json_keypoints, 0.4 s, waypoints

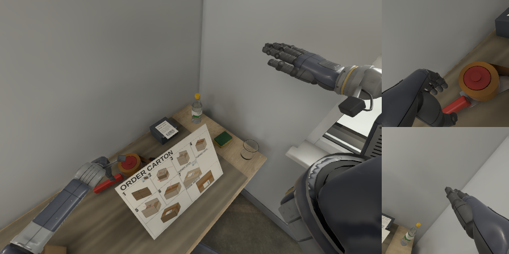R 391 -390 544, 55 15 -82, 79 22 57, 29, tips 55 104 74, 27 144 96, 4 153 102, -17 145 97, -40 123 85. L 539 197 116, 1 -5 -100, -97 -24 0, 55, tips 15 -12 124, 21 -83 125, 4 -82 125, -13 -82 122, -27 -84 109. Base. Head -20 50. Camera 105 -27 829, 60 -22 -77, -34 -94 0
{"right": {"points": [325.1, -407.8, 642.5, 371.5, -395.4, 529.7, 410.7, -384.7, 557.9], "thumb": [55.4, 104.2, 74.1], "index": [27.0, 144.5, 96.0], "middle": [4.3, 152.8, 102.2], "ring": [-17.1, 144.8, 97.3], "little": [-39.7, 122.9, 85.5]}, "left": {"points": [538.1, 203.1, 236.0, 503.0, 187.6, 116.3, 575.9, 205.8, 116.1], "thumb": [14.9, -12.2, 124.5], "index": [20.8, -82.7, 125.3], "middle": [4.1, -81.9, 125.3], "ring": [-12.7, -82.0, 121.6], "little": [-27.3, -83.9, 109.5]}, "base": [0.0, 0.0, 0.000], "head": [-0.350, 0.872]}

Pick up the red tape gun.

{"right": {"points": [325.7, -407.3, 642.4, 372.1, -395.1, 529.7, 411.1, -384.4, 557.6], "index": [27.3, 144.4, 95.6], "middle": [3.8, 152.5, 103.0], "ring": [-17.6, 145.0, 97.2], "little": [-39.7, 123.0, 85.3]}, "left": {"points": [539.2, 198.6, 231.4, 505.2, 182.9, 111.4, 577.2, 203.7, 111.7], "thumb": [14.9, -12.1, 124.5], "index": [20.8, -82.7, 125.5], "middle": [4.1, -81.4, 125.3], "ring": [-12.7, -81.5, 121.6], "little": [-27.4, -83.9, 109.4]}, "head": [-0.352, 0.872]}
